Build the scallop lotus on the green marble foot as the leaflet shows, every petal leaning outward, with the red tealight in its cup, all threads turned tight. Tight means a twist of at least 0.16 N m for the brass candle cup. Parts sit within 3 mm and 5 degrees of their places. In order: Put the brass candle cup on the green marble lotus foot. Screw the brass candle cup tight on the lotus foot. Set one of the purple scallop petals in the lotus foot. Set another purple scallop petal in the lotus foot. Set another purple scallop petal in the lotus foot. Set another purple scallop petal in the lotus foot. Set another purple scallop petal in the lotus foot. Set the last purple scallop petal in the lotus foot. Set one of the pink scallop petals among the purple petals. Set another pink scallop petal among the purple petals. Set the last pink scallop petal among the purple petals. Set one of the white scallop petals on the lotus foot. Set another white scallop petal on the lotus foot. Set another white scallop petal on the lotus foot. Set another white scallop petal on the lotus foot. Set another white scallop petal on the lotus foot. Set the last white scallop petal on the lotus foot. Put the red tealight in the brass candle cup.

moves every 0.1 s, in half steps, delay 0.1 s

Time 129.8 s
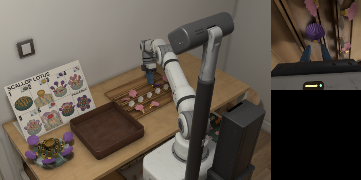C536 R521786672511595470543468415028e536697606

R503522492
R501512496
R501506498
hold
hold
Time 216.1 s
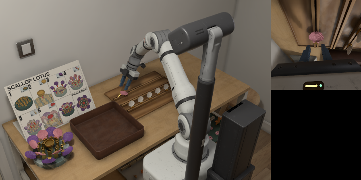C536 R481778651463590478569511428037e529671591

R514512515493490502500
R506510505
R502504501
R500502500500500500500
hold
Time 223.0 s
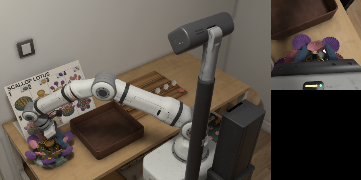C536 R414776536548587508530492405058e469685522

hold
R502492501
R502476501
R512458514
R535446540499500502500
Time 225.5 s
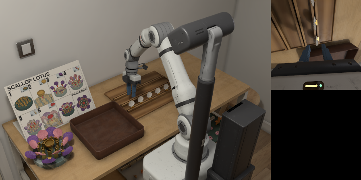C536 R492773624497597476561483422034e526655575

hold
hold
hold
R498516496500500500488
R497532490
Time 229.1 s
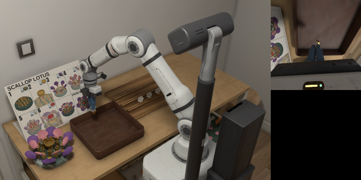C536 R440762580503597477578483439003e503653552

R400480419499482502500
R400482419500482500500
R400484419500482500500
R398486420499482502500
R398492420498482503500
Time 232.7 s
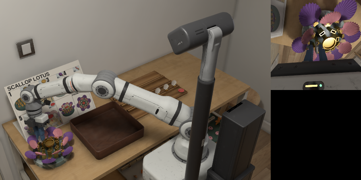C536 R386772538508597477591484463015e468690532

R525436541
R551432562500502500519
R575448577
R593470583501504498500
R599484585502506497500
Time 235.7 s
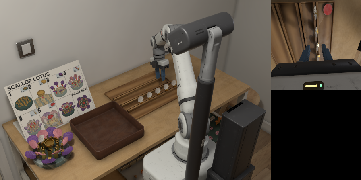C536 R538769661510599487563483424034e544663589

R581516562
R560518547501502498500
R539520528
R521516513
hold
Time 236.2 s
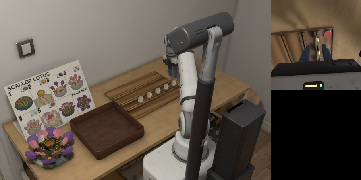C536 R555774674510599487561484423034e554674598

hold
hold
hold
R500514497500500500488
R499530494
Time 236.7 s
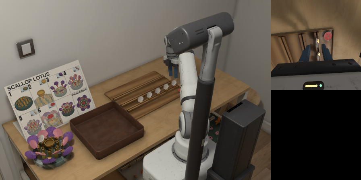C536 R556774674510599488561484423034e554675599

R502540494
R502540494
R503532492
R502522497
R501510498
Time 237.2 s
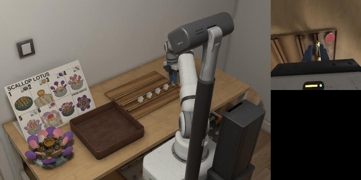C536 R556784672510599488561484423022e554678601

R500504500
R500502500
R500500500499500502478
hold
hold
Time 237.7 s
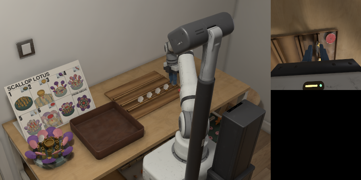C536 R556785673510599487561484423016e554679601

R501500498
hold
hold
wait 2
R500484500
R498466499
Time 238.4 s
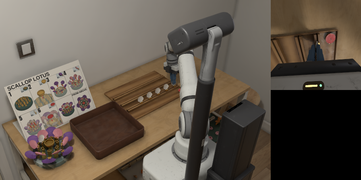C536 R556785672510599487561484423003e555679601

R494446495
R485438487
R457440464500498500500
R429448438500494500500
R410460419500490500500
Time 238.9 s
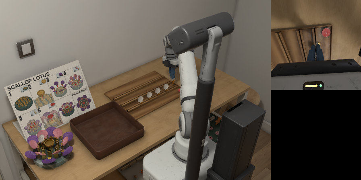C536 R552772669510599487562484423003e552669595

R404474415500486503500
R402484413500482503500
R401488412499476502500
R402492411499472502500
R401494412499468504500
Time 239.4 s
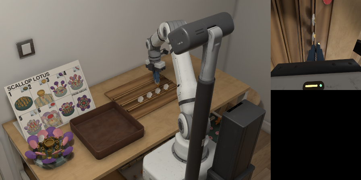C536 R526765646511599490573485433003e540654579

R401492412499468504500
R401492412500468503500
R402494413500466503500
R402494413499466502500
R402492413499466502500
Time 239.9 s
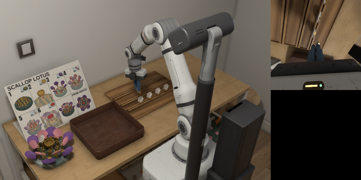C536 R499764623511599494590487458003e529646565

R401494412499466502500
R401494412499468502500
R401494412499468502500
R399494414499466502500
R399494414500466500500
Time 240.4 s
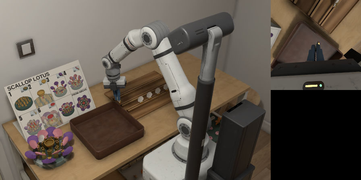C536 R472762599512599498599488488003e517644552

R399494414500468500500
R401494412500468500500
R402494413500466500500
R399494414498466499500
R399494414498466499500
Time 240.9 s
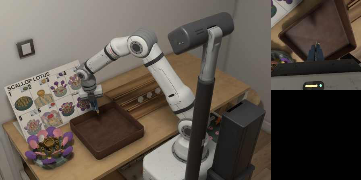C536 R445760576513599502597487519003e504647540

R401494412498468499500
R402494413498468499500
R402494413498468499500
R399496414500472500500
R401498412500476500500
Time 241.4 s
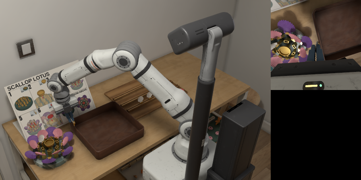C536 R418758552514599505586485548003e489657529

R401502412498480499500
R404510415498486499500
R417524427500492500500
R435534443
R464536468499498502500
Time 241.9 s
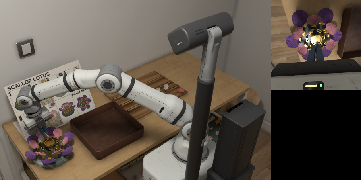C536 R392760530514599508577484561003e473676518

R485532489
R498518499
hold
hold
hold
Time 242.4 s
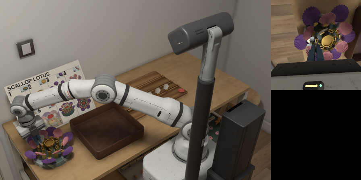C536 R387767525514599507577485562003e469684516

R500502503
R500504503502500501500
R500506500
R500506500503500502500
R502508501
R502508501
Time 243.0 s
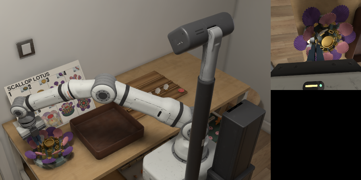C536 R387768526513599509577485562003e469684516

R500508500
R500510500
R500512500
R500512500
R500510500
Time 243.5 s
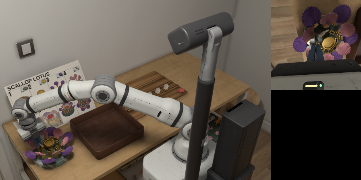C536 R387771526512599509577485562003e468685516

R500510500
R500508500
hold
hold
R500500500
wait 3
R500500500500500500512
hold
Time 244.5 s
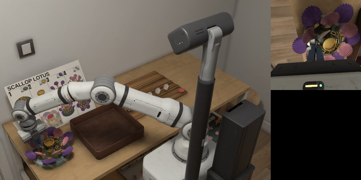C536 R387773526512599509577485562003e468686516

hold
hold
R500492500
R498478499
R500454500
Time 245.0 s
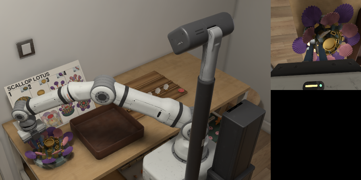C536 R387772526512599509577485562015e468685516

R508424509
R526408529500504500519
R557418557500510500500
R582444578499518502500
R594472589499528502500
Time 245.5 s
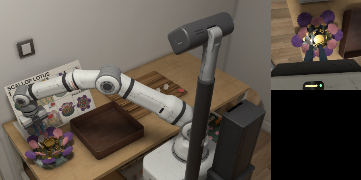C536 R393754532512599509579485559018e475672519

R597492591499536502500
R597506591500542503500
R598512589500546503500
R598516589499546502500
R595520590500546500500
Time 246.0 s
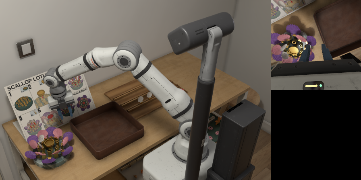C536 R419752556511599504595488529034e493654531

R595520590500546500500
R597520588500546500500
R598520589498546499500
R598520589500546497500
R595520590500546497500
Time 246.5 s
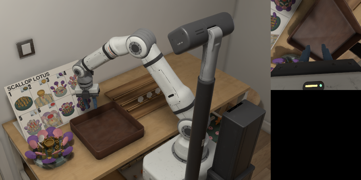C536 R446758580511599497598489486034e505647543

R597520588500546497500
R595520590500546497500
R597522588500546497500
R597522588501546496500
R597520591501542496500
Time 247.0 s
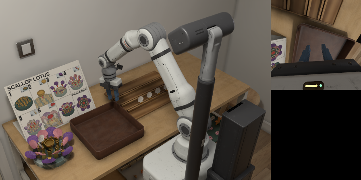C536 R472764604510599491583487446034e516648557

R595520590501536496500
R592522585500528497500
R580524574500518497500
R563524559
R541524535501502498500
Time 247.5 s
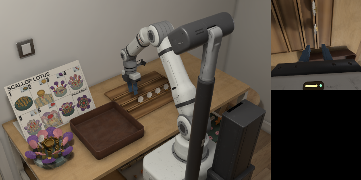C536 R497770627510599487563484424034e526653572

R523520517
R508510506
hold
hold
hold
hold
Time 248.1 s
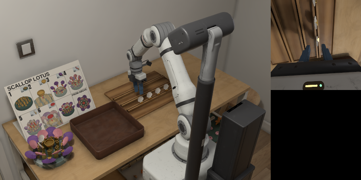C536 R503774632510599488562484423034e528655576

R502516497500500500488
R505532496
R508542496
R508542496
R504532495
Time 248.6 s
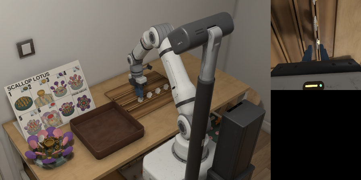C536 R504781631510599487562484423022e527658579

R502522497
R501512498
R501506498
hold
hold
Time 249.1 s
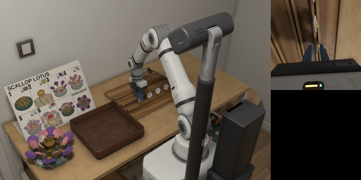C536 R505785631510599488562484423022e526660581

R500500500500500500478
hold
hold
hold
hold
hold
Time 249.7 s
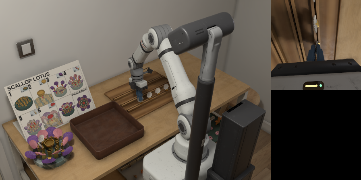C536 R505785631510599488562484423004e526660581

hold
hold
R500482500
R498464499
R492448491
R481444479
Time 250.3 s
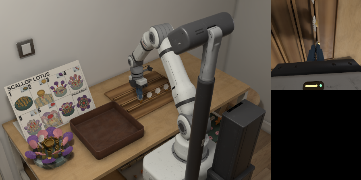C536 R504780631510599488562484423003e527658579

R454450451499492502500
R430460424500480503500
R415470410501462506500
R411478405498446509500
R410482407500434510500
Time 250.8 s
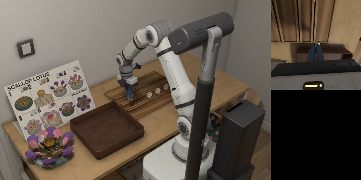C536 R488769613510599490577486438003e523649566

R408482405500424510500
R409480404501418508500
R408482405501418508500
R408482405502418507500
R408482405501418506500
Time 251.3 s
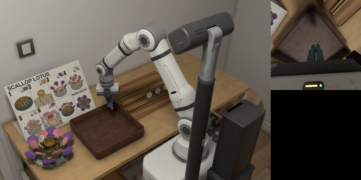C536 R463764588507600498600493504003e514644549

R410482407502418504500
R410482407503418502500
R408482405504418501500
R408482405506420499500
R408482405506420499500
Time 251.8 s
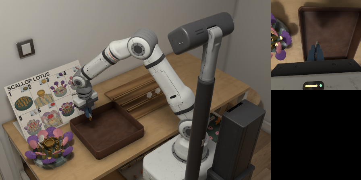C536 R438759562504600506569493572003e506644534

R408484405507418498500
R410488407506420495500
R408494405506426495500
R408504405505440496500
R413514409505454496500
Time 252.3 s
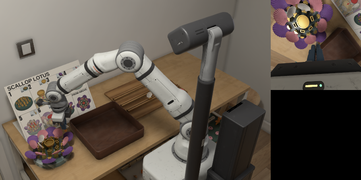C536 R413756537500599514503486599003e494651521

R430532424502470497500
R447546444500486500500
R471546469499496502500
R490536490
R500520500
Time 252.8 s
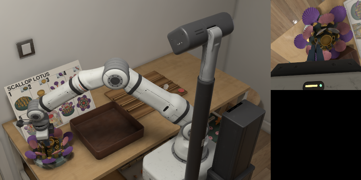C536 R398766522499599516484484597003e481664512

R502506501500500500500
hold
hold
R500502500
R500506500499500502500
R500510500
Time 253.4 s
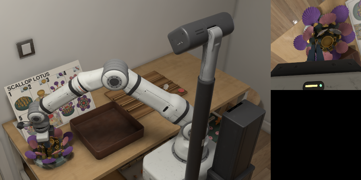C536 R398768522499599516484484597003e480665512

R500510500
R500510500
R500510500
R500510500
R500510500
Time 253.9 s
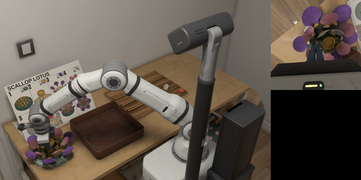C536 R398771522499599515484485598003e479666512

R500512500
R500510500
R500508500
hold
hold
R500502500500500500512
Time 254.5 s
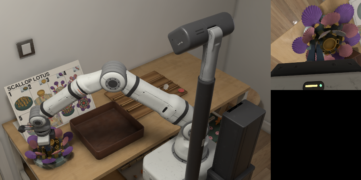C536 R398773522498599515484484598003e478667512

hold
hold
hold
hold
hold
R501490498
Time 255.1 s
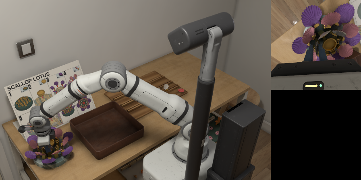C536 R398773522498599515484484598015e478667512

R502476497
R507450498
R516422502
R536412522500504500519
R562420548500508500500
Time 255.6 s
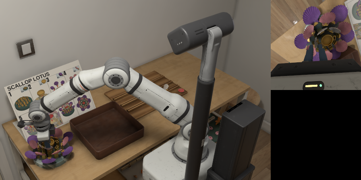C536 R400763521498599515484484598015e483662512

R578442570497516500500
R586464583496526502500
R589484588496536502500
R590498591496546502500
R590506591495552504500
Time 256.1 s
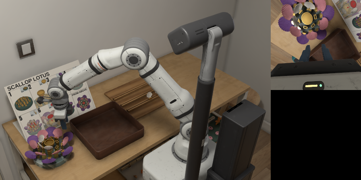C536 R420750540499599513504487599034e500645521

R588510589495556504500
R588512589496558502500
R587516591494558501500
R587516591494556501500
R587516591496556499500
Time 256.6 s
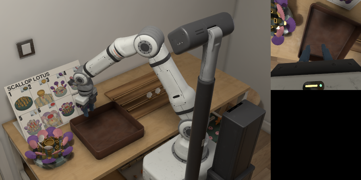C536 R444753564501600508553493585034e513639531

R588516589496558499500
R588516589498558499500
R587514591498558499500
R588514589497558498500
R588516589497558498500
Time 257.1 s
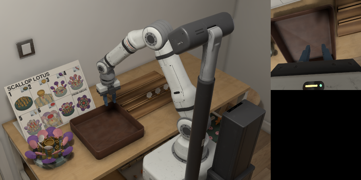C536 R468757588504600502589496545034e521638543

R587516591498558496500
R585516590499556494500
R585516590498556493500
R587516591498558493500
R587516591499558494500
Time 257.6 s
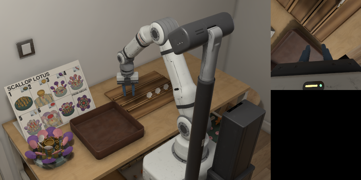C536 R492761613506600496600494493034e528642558

R587516591500556493500
R587516591499556492500
R587516591499554492500
R587516591502550491500
R587516591502542491500
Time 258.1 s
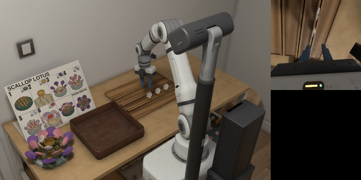C536 R516766637508599490582487444034e536651575

R584518592502532494500
R577520584501522496500
R568520570500512497500
R551520549501506498500
R532522531
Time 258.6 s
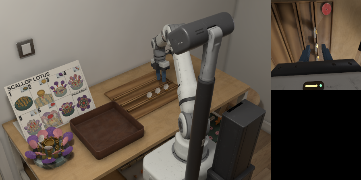C536 R538771659510599487562483424034e546664590

R515516513
R505508504
hold
hold
hold
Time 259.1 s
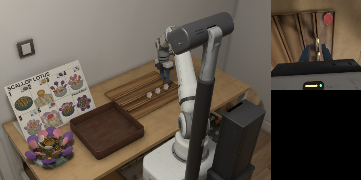C536 R543774664510599487562484423034e548667593

R500514497500500500488
R501530496
R502540494
R505540494
R504530495
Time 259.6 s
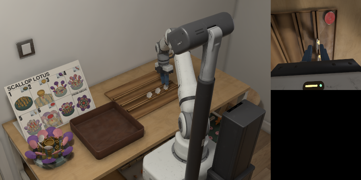C536 R543781663510599487562484423022e547669595

R502522497
R501512498
R501506498
hold
R501500498500500500478
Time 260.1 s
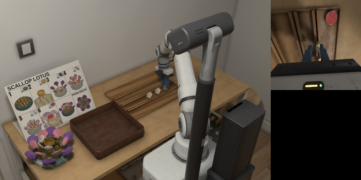C536 R543785662510599487562484423022e547672596

hold
hold
hold
hold
hold
hold
